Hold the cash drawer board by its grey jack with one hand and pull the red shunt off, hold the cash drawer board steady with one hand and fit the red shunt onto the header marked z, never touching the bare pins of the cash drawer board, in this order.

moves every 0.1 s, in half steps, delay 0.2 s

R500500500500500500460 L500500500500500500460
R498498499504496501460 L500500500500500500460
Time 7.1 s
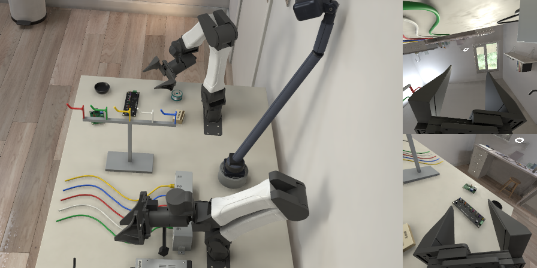C545 R484810627420531449442444558075 L469814461401516505490471405075

R493494496511492504461 L500500500500500500460
R484494493520486506500 L500500502500500500467
R477496489527482508500
R474500488533478509500 L500500500
R472502486535476510500
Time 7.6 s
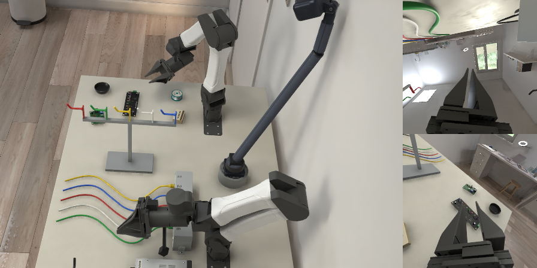C545 R481809626422533447440438550025 L469814461401516505490471405007

R470504487537474510500
R470506487535476508500
R470508487535476508500
R470510487535476508500
R471512488534476506500
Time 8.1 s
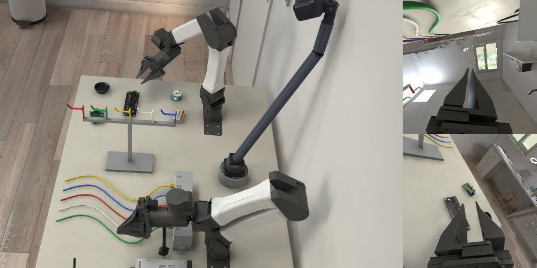C545 R474809622429542443440422517025 L469814461401516505490471405007

R472512488535476508500
R472510488535474508500
R472508486535474508500
R470506487535474508500
R474508486533476509500
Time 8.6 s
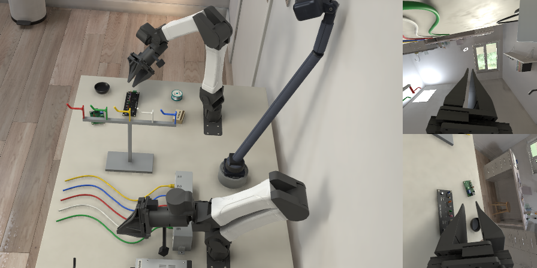C545 R466811619437553444447417482025 L469814461401516505490471405007

R474510486533476509500
R476512485532476507500
R474510488534474506500
R476510485534474506500
R474510486535474508500
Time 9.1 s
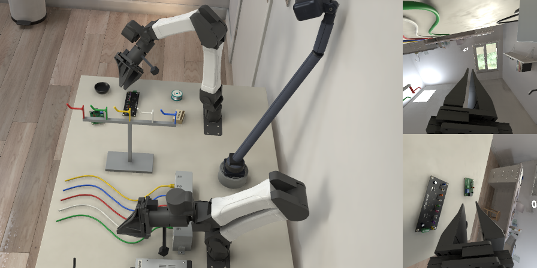C545 R458813616442563449461423450025 L469814461401516505490471405007

R476512487532474507500
R479512489534476504500
R478512487534474504500
R478512487534474506500
R475514490535474508500
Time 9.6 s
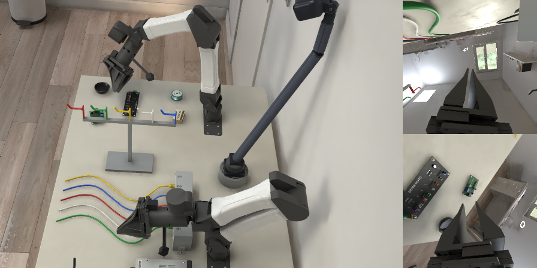C545 R450815613445572458479440423025 L469814461401516505491471405007

R475514490535476508500
R471514488535476508500
R471512490533476509500
R469512491533476511500
R469514491535476510500
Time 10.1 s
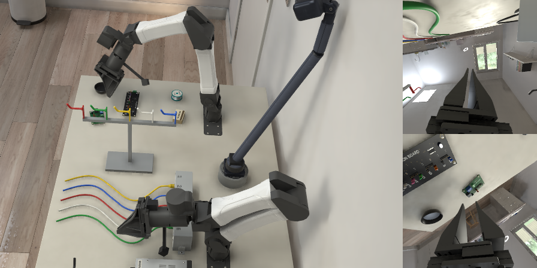C545 R444818610447579469500464407025 L469814461401516505490471405007

R469516491535476510500
R471516492531478509500
R474514494529480508500
R476516493522484505500
R476520493513490503500
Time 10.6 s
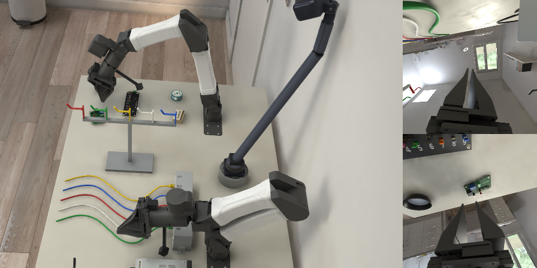C545 R437821608446582481521491403025 L469814461401516505491471405007

R483518496
R489510496502498501500
hold
hold
hold
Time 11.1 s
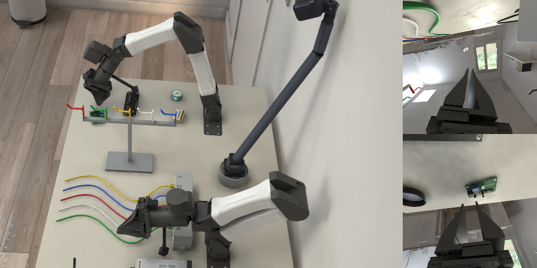C545 R434825607445582485526500404025 L469814461401516505491471405007

R493506496501496506500
R490512492502492510500
R489516490503492512500
R489516490503492512500
R492518492
R497520495
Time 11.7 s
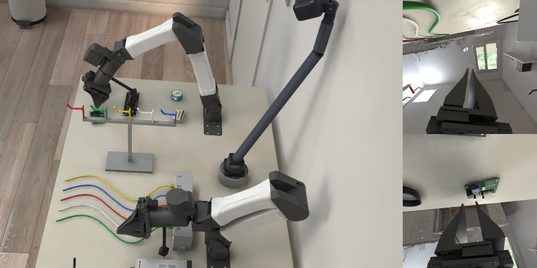C545 R432827606441579484530502405025 L469814461401516505490471405007

R500522498
R501522498
R501518498
R502514500
hold
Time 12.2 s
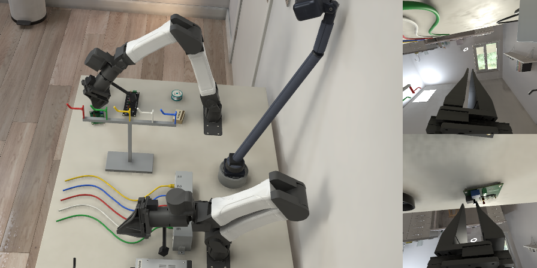C545 R431831605438577483531504405025 L469814461401516505491471405007

hold
hold
R501504498500498500475
hold
hold
hold
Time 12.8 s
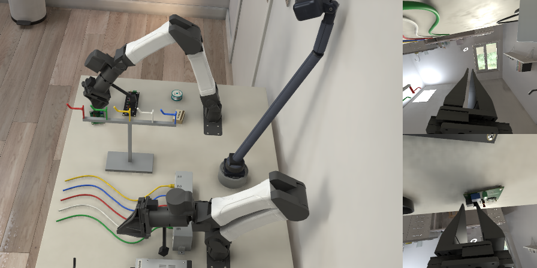C545 R431832605439577483532504405016 L469814461401516505491471405007

R502498500 L498496500500502500500
R502484500 L497486503500504498500
R503464497 L495474505499506496500
R503440495 L494460508497508495500
R504414491499498504500 L497446515496510493500
R508392490495496505500 L502432524496514491500
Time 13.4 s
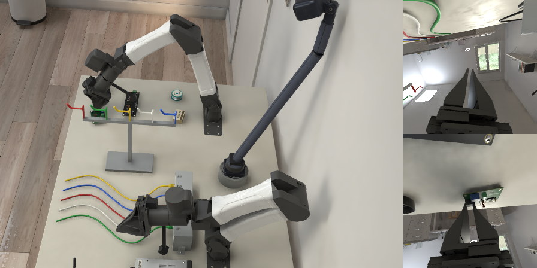C545 R432830606440578483532504405013 L469812461402517507488471405007

R513380485493492504500 L507426531496516491500
R518378479492490502500 L513426538495518489500
R523380476492490502500 L516426543495518489500
R527382475493492504500 L519426545495518489500
R531384468493492504500 L519428547493520489500
